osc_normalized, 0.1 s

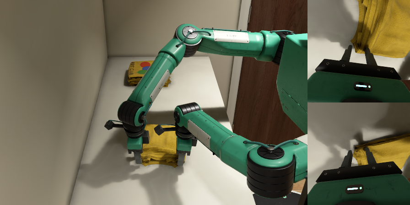R 698 -77 31, -11 -12 -99, -26 -95 14, 42. L 554 -35 32, 4 -15 -99, -27 -95 13, 42. Base. Camera 837 842 862, -17 -82 -54, -98 21 -1

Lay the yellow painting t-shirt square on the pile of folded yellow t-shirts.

[0.000, 0.003, -0.014, 0.000, 0.000, 0.000, 0.24, 0.003, 0.005, -0.015, 0.000, 0.000, 0.000, 0.23, 0.000, 0.000, 0.000]
